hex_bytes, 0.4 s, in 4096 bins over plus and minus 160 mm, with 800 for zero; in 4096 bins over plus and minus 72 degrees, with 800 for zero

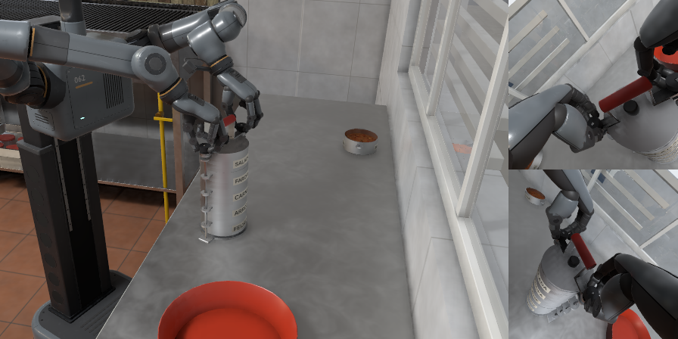R -98 499 1033, 0 100 0, 100 0 3, 18, tips 15 30 122, 25 66 124, 6 63 123, -14 43 56. L -19 498 1161, 1 100 0, -92 1 40, 18, tips 18 -32 122, 25 -67 124, 6 -66 124, -14 -43 56. Base. Camera 764, 2 47 88, 100 -3 0

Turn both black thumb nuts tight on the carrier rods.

800802800807802860F858008008008008008008008008008008008008008008007F67FB7EFF97800800800800800800800800800800800800800800800
